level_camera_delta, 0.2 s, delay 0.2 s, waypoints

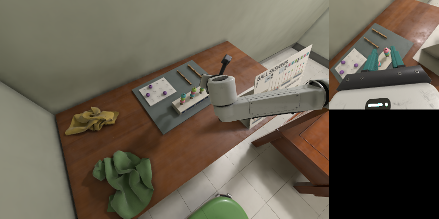R 204 448 424, 14 61 78, 98 0 -18, 37. Base. Head -30 60. Camera 667, 0 87 50, 100 0 0

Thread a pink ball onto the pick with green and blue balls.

R496487479501501500522 B500500500
